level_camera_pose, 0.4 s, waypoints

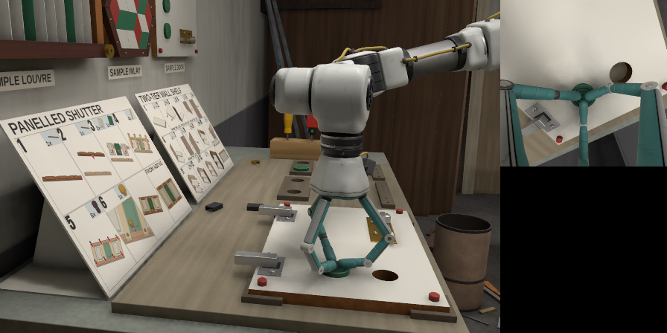R 132 342 669, 0 100 0, 30 0 -95, 8, tips 0 -12 161, 9 5 162, -8 5 162. Base. Camera 360, 0 23 97, 100 -1 0
R533586417500600500530500405008t500500500i500500500m500500500 B500500500

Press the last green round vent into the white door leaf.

R533582417500600500530500405031t500490507i510507506m489507506
